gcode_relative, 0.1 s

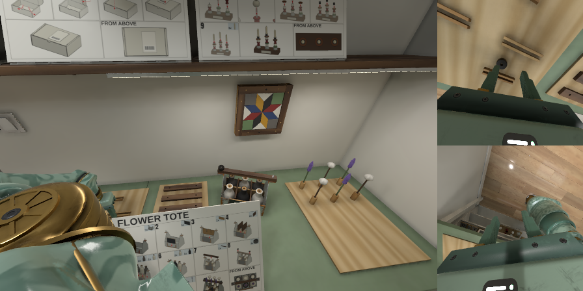R 312 -454 1041, 1 -2 -100, -100 8 -1, 48. L 66 638 866, 0 0 -100, 87 -49 1, 45. Base. Head 42 34. Camera 108 60 1465, 62 56 -56, 67 -74 0

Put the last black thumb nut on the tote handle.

T1 G91 G1 X0.0 Y0.0 Z0.0 A0.0 B0.0 C0.0 S48.8
T2 G91 G1 X-3.7 Y2.1 Z-3.0 A-0.1 B0.0 C0.2 S44.8
